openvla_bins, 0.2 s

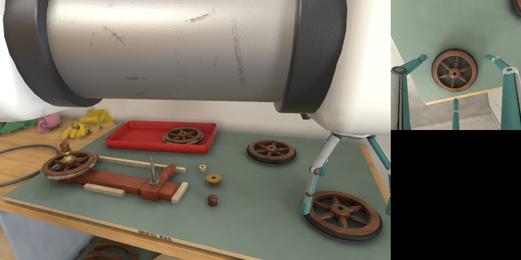R 295 135 547, 5 92 39, 90 -21 38, 165, tips 0 -89 199, 77 45 200, -77 44 200. Base. Camera 415, -6 -92 -38

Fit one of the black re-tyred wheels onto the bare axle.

130 130 126 128 128 128 240 128 128 128 128 128 128 128 128 128 128 128 128
